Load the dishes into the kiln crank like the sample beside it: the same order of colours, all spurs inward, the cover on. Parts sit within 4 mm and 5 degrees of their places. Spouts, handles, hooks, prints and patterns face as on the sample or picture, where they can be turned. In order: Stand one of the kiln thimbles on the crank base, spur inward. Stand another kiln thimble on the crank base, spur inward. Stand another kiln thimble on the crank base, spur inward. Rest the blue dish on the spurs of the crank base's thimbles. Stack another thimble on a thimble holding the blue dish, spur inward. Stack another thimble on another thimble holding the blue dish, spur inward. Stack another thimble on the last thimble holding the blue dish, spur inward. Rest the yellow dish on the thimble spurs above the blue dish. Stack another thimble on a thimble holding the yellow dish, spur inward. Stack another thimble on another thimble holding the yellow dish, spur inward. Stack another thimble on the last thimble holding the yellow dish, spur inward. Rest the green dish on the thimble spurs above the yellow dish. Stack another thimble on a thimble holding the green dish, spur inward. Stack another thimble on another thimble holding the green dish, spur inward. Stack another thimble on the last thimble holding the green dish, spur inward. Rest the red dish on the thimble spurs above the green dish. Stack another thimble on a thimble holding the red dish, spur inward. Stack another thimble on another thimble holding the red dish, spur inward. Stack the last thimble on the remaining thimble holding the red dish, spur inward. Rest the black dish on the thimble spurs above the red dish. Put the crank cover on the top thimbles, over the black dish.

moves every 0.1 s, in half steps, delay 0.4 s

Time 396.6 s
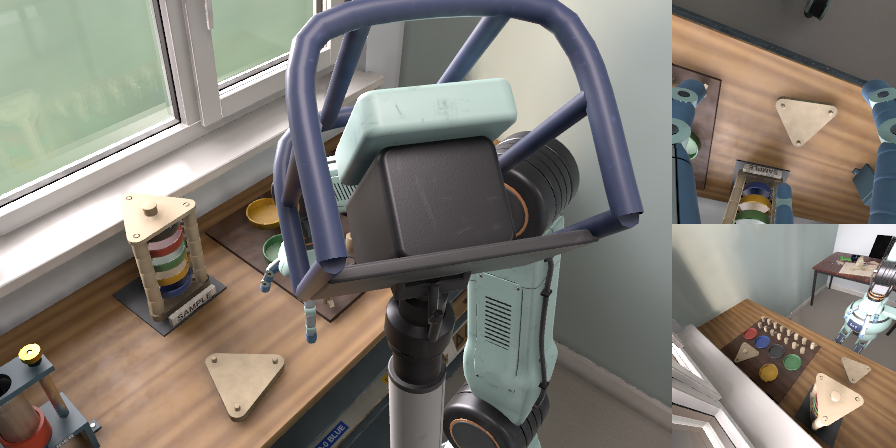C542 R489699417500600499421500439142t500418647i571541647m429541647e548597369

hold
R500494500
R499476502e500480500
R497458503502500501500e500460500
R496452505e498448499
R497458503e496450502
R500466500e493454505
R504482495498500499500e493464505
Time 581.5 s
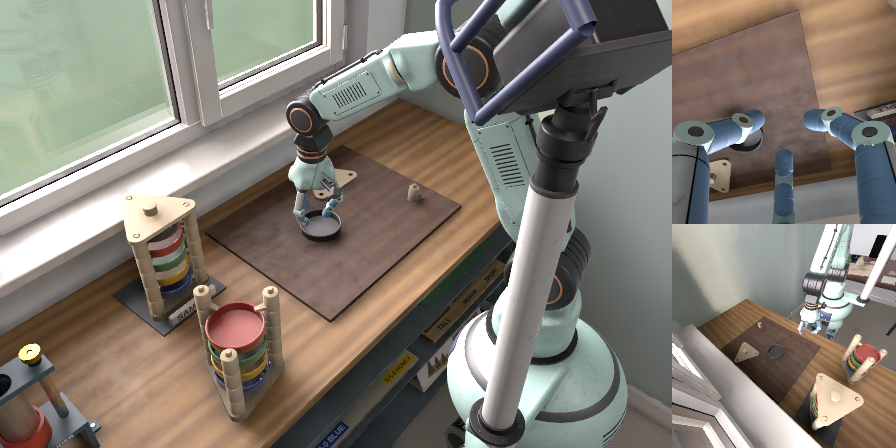C542 R491705486500600501400500497042t500471647i525514646m475514646e552595446

R566530577501492498500
R566530577501492498500
R567530578501490498500
R567528578500490500500
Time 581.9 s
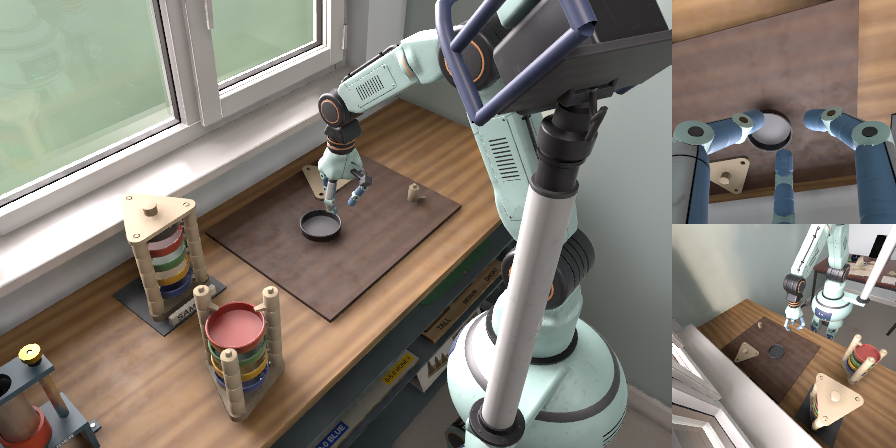C542 R506711504500600500401500489042t500471647i525514646m475514646e555597454

R566528577500492500500
R566530577501492498500
R564530578501490498500
R564530578501490498500
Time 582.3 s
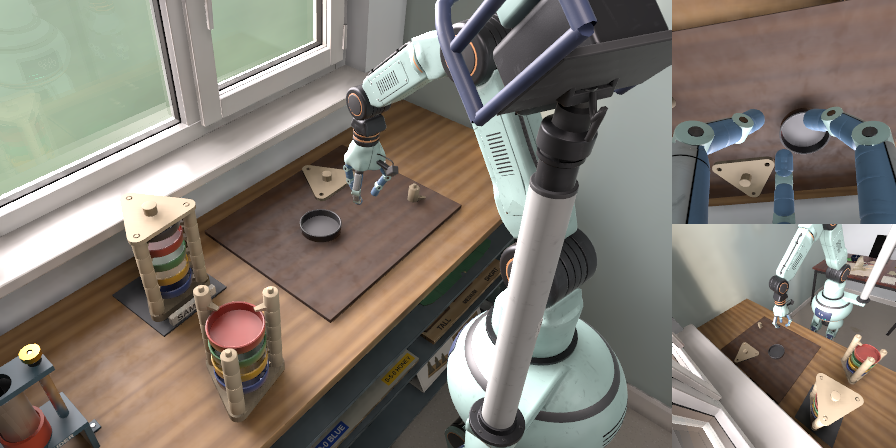C542 R520718521500600500402500482042t500471647i525514646m475514646e558601465

R566528577501490498500
R564530575501492498500
R564532575500492500500
R561538570500492500500
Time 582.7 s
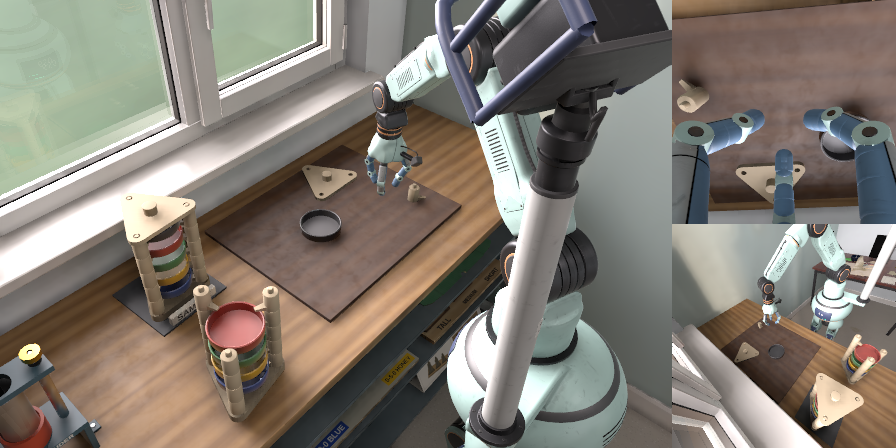C542 R535724538500600500403500475042t500471647i525514646m475514646e562607476

R555540562501494498500
R535538542503496500500
R518532522
R506520508
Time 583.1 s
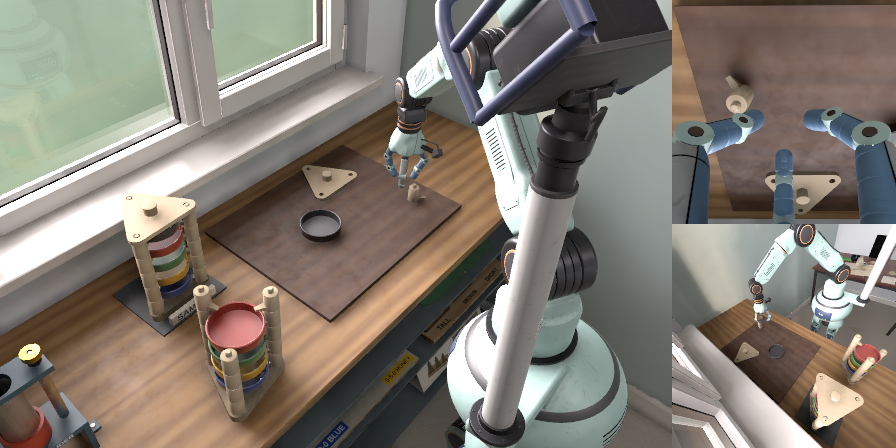C542 R549731554500600499405500468042t500471647i525514646m475514646e568617488

hold
hold
hold
hold
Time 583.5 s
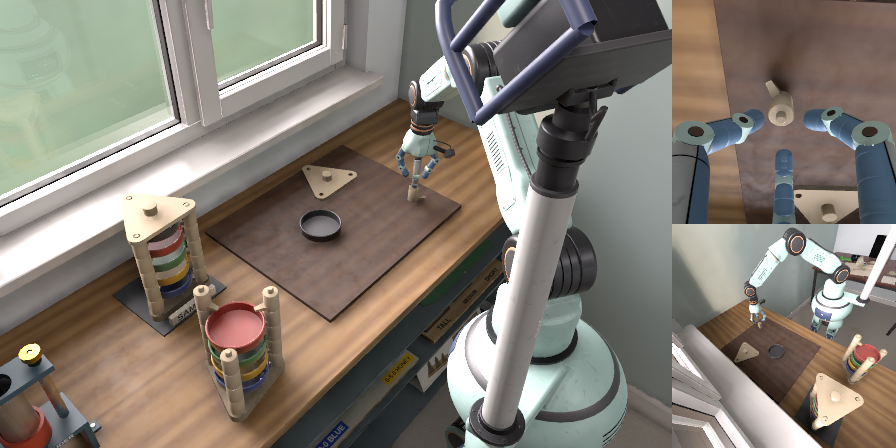C542 R558739564500600499406499465042t500471647i525514646m475514646e572625496

R500512500500512500500
R500526500500524500500
R502534501500528500500
R503534500500526500500t500506500i497498501m504498501
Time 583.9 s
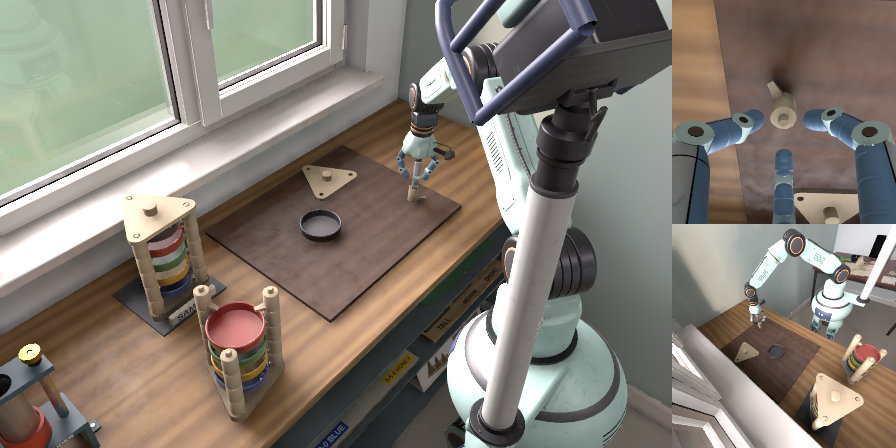C542 R558740564500600500406500465042t500471647i525514646m475514646e571626496

R501534498500516500500m504498501
R498532499t500506500i496498500m504497500
R500520500t500506500i495497500m506497500
R500506500t500505500i495497500m506497500
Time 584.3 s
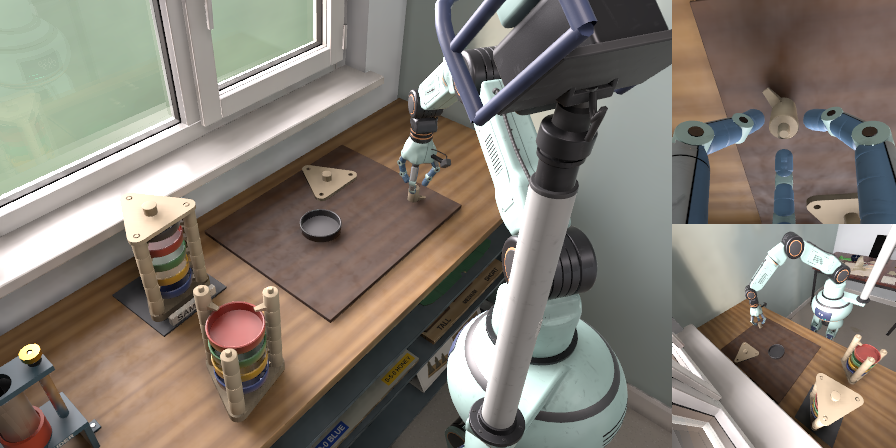C542 R558746564500600500402500481041t500471647i525514646m475514646e571629497

Rt500506500i495498500m505497500
Rt500502499i498499499m503498498
R500502500t500510495i487493493m513492492
Rt500518490i477486486m524486485
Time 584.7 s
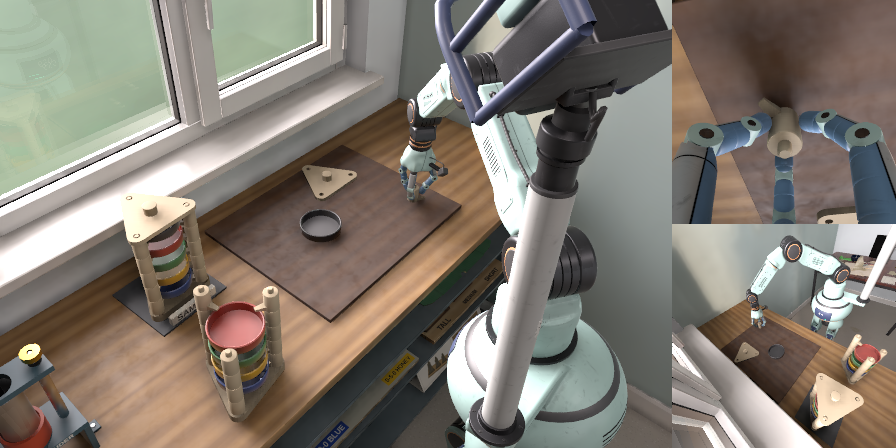C542 R558751564500600500401500486029t500479647i520511647m481512647e571632499

Rt500524486i471483480m530482479
Rt500523487m529483480
R500496500m528483481
R500478500t500522488
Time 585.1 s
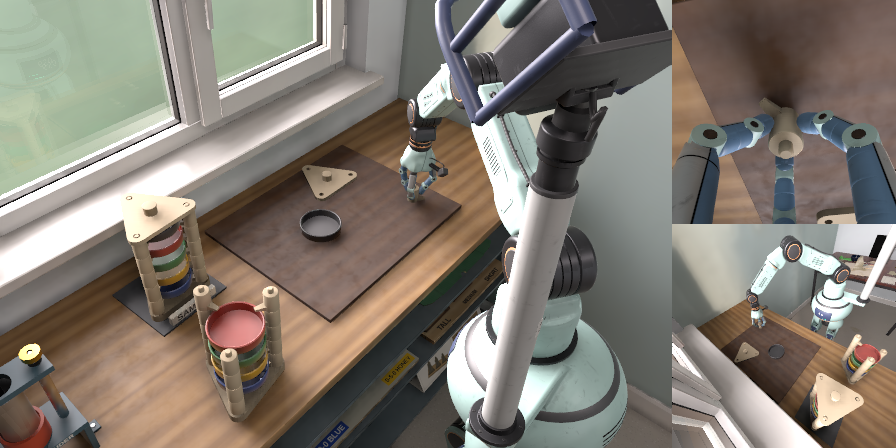C542 R558751564500600500401500486025t500481647i519511646m482511647e571632499

R500458500
R497434495
R490420484500496500500
R476418463500486500500
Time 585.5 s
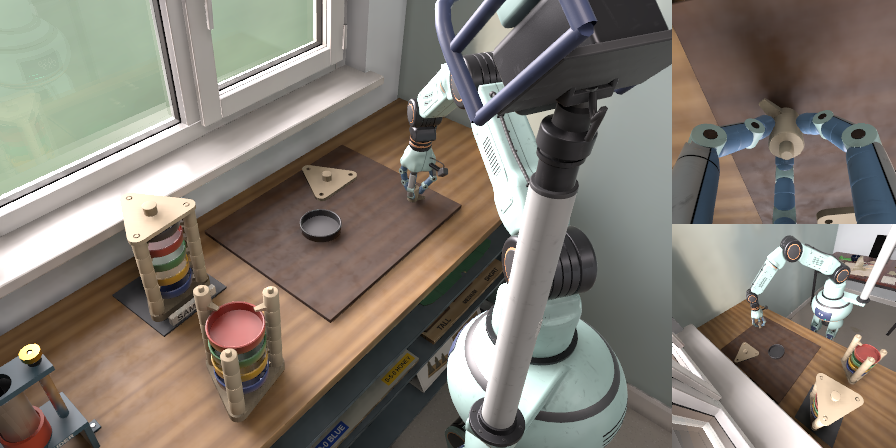C542 R558751564500600500401500486023t500482646i518510646m483511646e571632499

R462426443498478499500
R454440428498474499500
R451456419498474499500
R446464416500474500500
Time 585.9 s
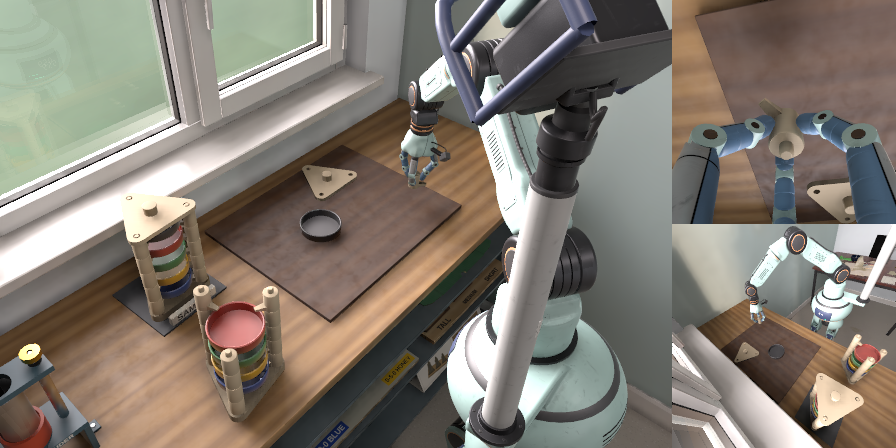C542 R556735562500600500401500483023t500482646i518510646m483511646e571624494

R445468414499474502500
R445468414497472500500
R445468411498472499500
R445470411500474500500
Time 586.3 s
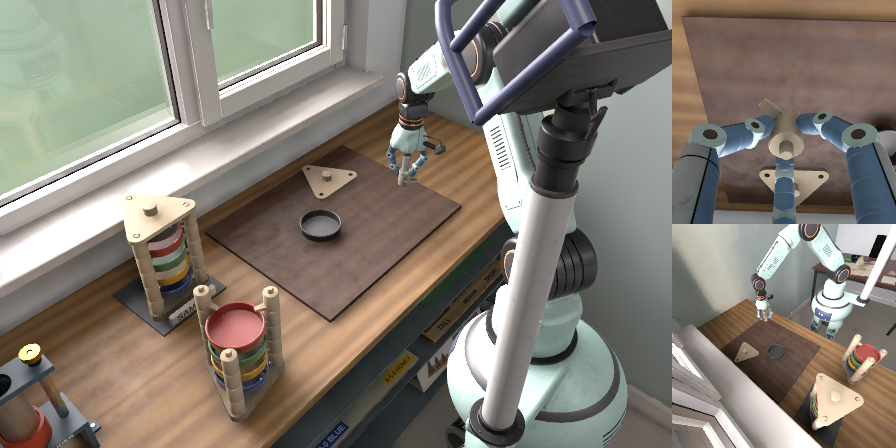C542 R546723545501600500407501464023t500482646i518510646m483511646e568610481

R445468411499472502500
R445468414497472500500
R445470414497472500500
R446470413497474500500
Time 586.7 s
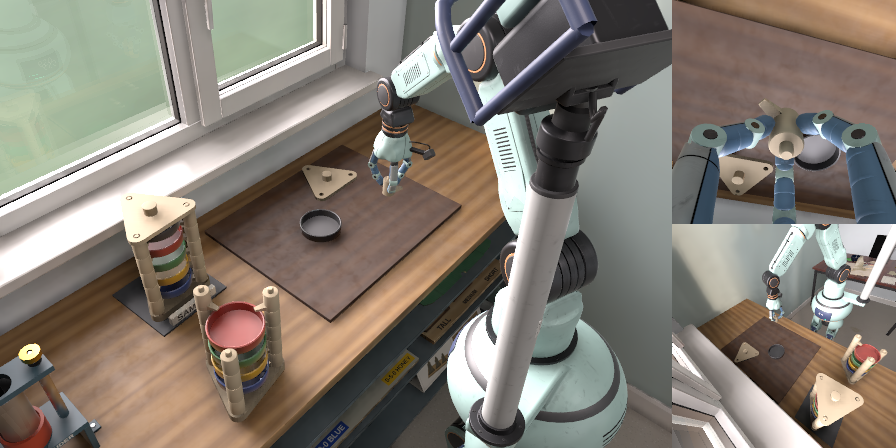C542 R534716526501600501416501446023t500482646i518510646m483511646e565600468

R446468413499474502500
R443468413499472502500
R445470414498474499500
R443470413498474499500
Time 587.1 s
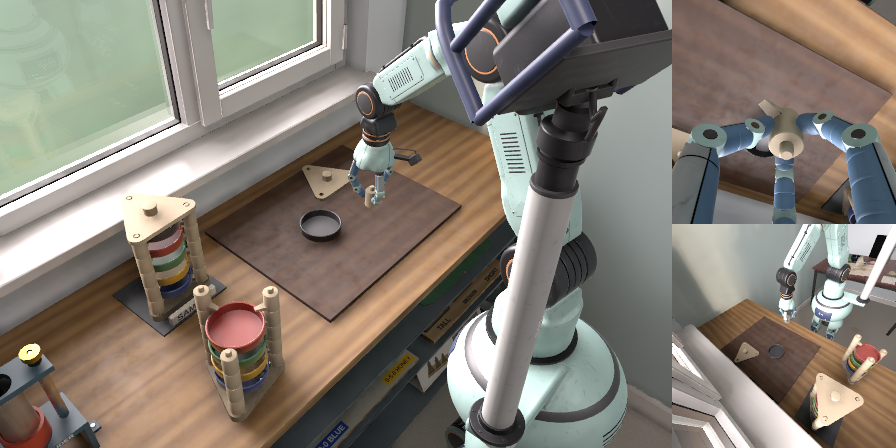C542 R522710507501600500429501429023t500482646i518510646m483511646e563594454

R443470413499472502500
R445468414499472502500
R446468413499474502500
R445470414497474500500
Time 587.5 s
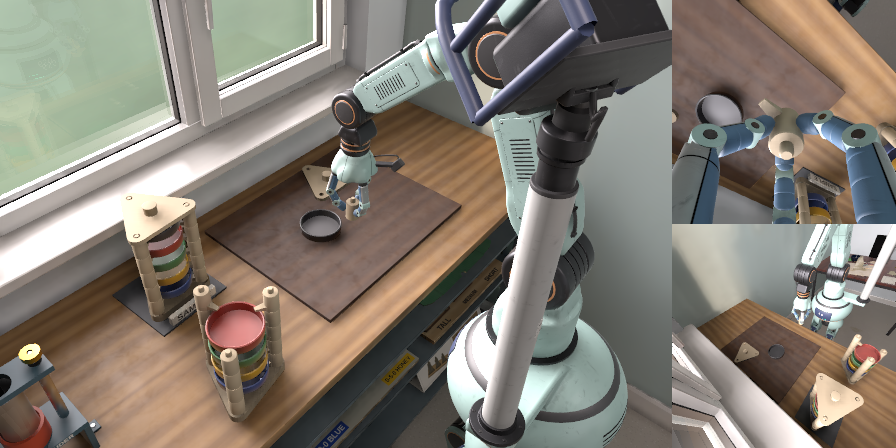C542 R510703487501600501445501416023t500482646i518510646m483511646e564590444

R443470413497472500500
R445474411499472502500
R445476411499474502500
R443480410497474500500
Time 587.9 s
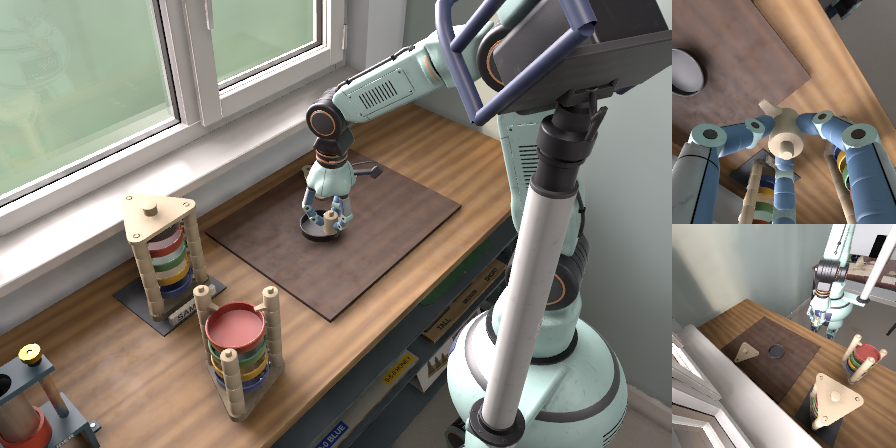C542 R498696468501600501464501407023t500482646i518510646m483511646e564588436

R442486409497472500500
R442490409499472502500
R442494409500474500500
R442496409500474500500
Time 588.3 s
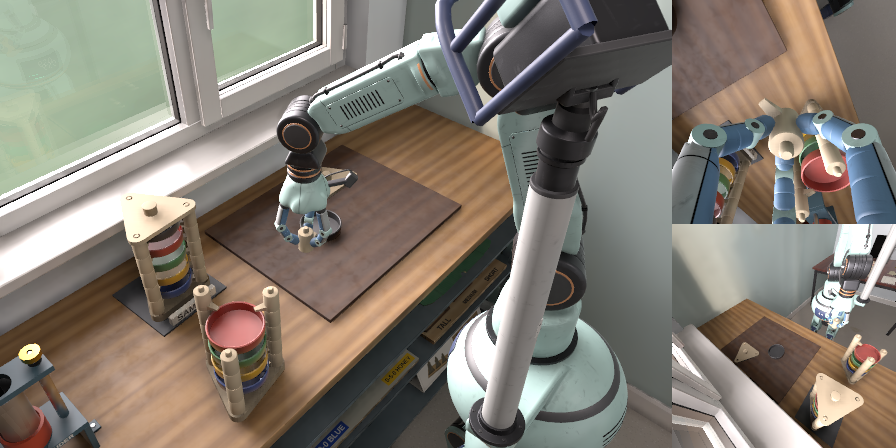C542 R488691451500600501481501402023t500482646i518510646m483511646e561588431

R442500409499472502500
R445502409497472500500
R446502410497474500500
R446508416499478502500
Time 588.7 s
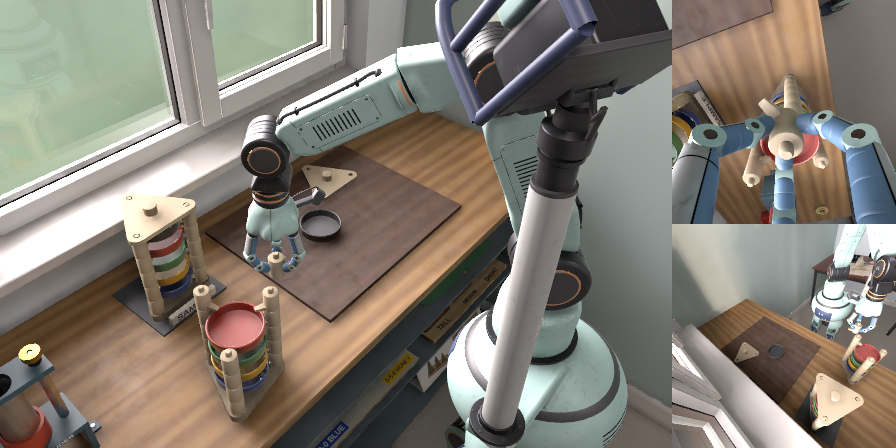C542 R473688429501600501505501400023t500482646i518510646m483511646e553590426

R453516424499480502500
R467524447499488502500
R483526471
R494516489
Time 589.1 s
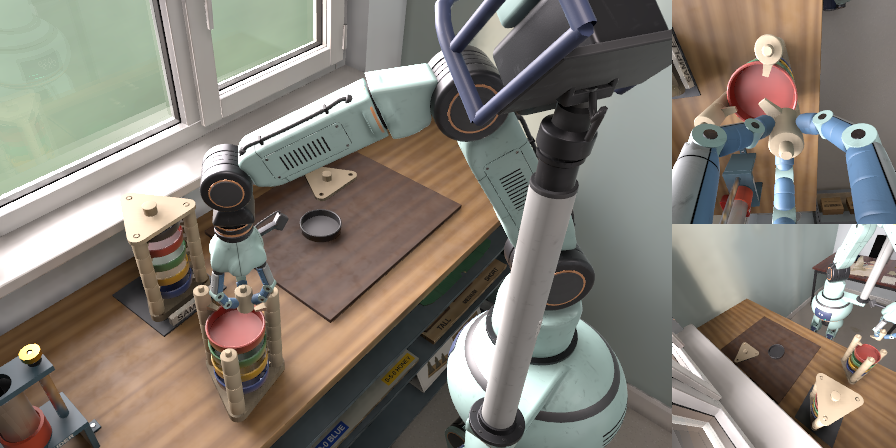C542 R461689409501600501525500403023t500482646i518510646m483511646e543596419

hold
hold
R502516501
R503532500
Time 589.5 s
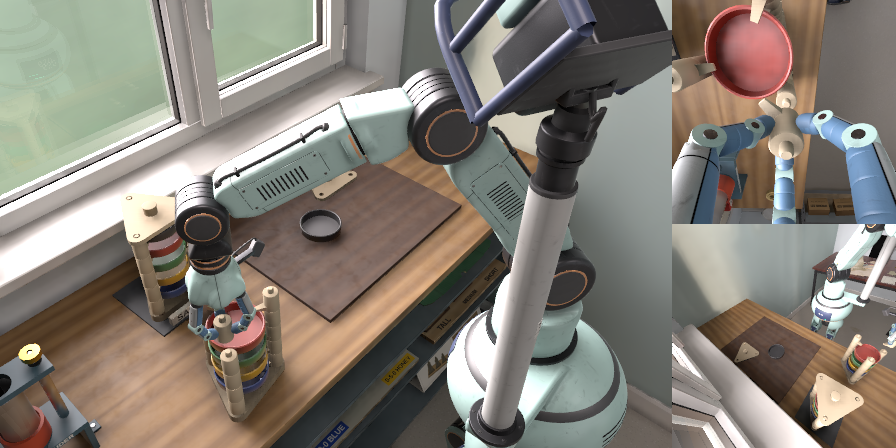C542 R455693399501600501532500405023t500482646i518510646m483510646e535601414

R503538500499498502500
R500536500
R502530501
R500522500
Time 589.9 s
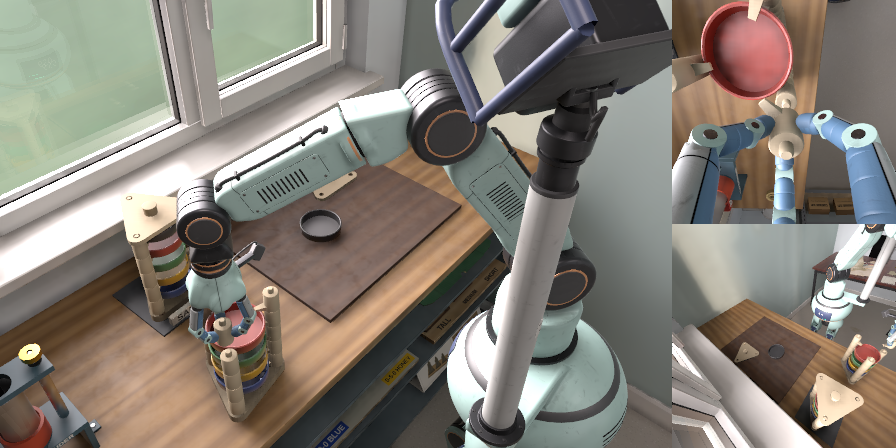C542 R455696398500600500532500405023t500482646i518510646m483510646e534602414

R500516500
R500516500
R500510500
hold
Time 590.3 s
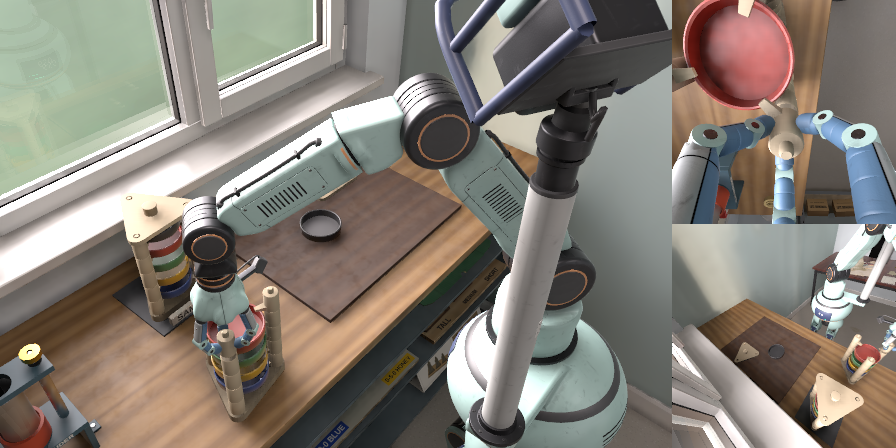C542 R455703398499600500532500405023t500482646i518510646m483510646e532603414

Rt500519490i474485484m526485484
Rt500515493i479488488m521488489
Rt500512495i484491492m516491492
R500502500t500504499i494497498m506497498
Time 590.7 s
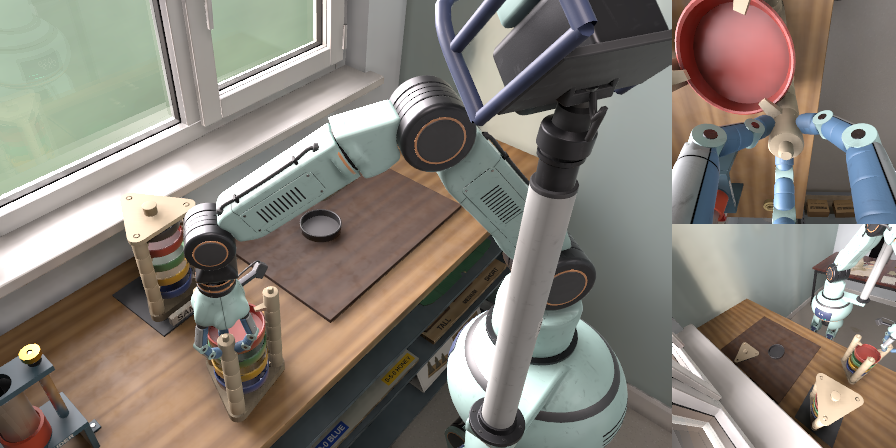C542 R455706398499600500532500405024t500482646i518510646m483511647e531604413

R500504500t500499500i501500500m499500500
Rt500497500i502501500m498501500
R500498500t500495499i504502499m496502499
R500480500t500491500i507504500m494504500
R500458503t500493500i505503500m495503500
R504446514t500484500i513508500m487507500
R509446532500502500500t500476500i521513500m479512500
R518458561500504500500t500467500i529517500m471516500
R525472586498504499500t500472500i526515500m472516500
